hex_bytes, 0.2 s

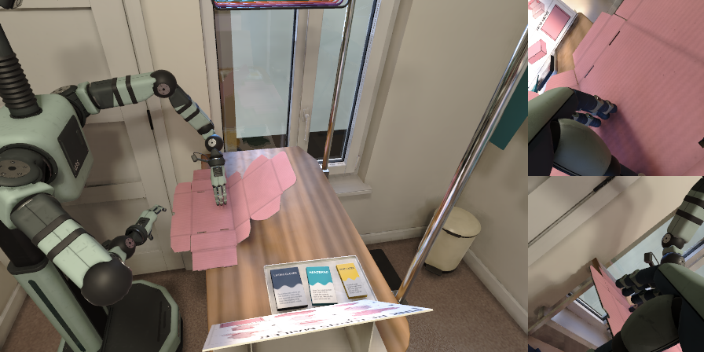R -369 776 745, 12 81 57, 14 -58 80, 81, tips 12 -10 103, 18 89 104, 3 90 105, -11 90 102. L -171 788 912, 2 100 -1, -22 2 98, 81, tips 13 11 103, 18 -88 105, 4 -90 104, -11 -90 102. Base. Camera 1661, 1 60 80, 100 -1 0

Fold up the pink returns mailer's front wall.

87474997A76679987D0008008008008008008008008008008008008007FF802808800800800000800800800800800800800800800800800800800800800
